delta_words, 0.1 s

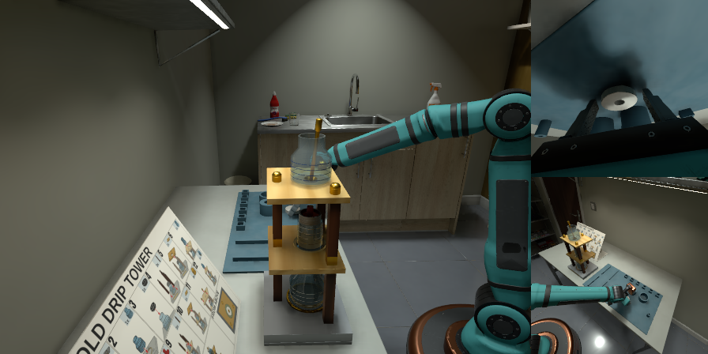R 97 535 1141, -48 87 12, -25 0 -97, 78. Camera 562, -1 33 94, 100 2 0

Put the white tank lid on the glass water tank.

R right 0 close 26
